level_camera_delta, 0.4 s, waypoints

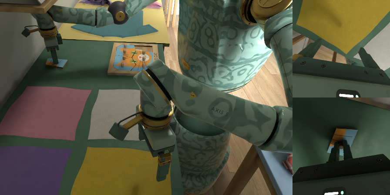R -379 527 852, 0 100 0, -42 0 91, 12. L 35 444 312, 1 100 0, -35 0 94, 110. Base. Camera 1307, 3 65 76, 100 -5 0

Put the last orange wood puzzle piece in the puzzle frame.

R500501501500500500495
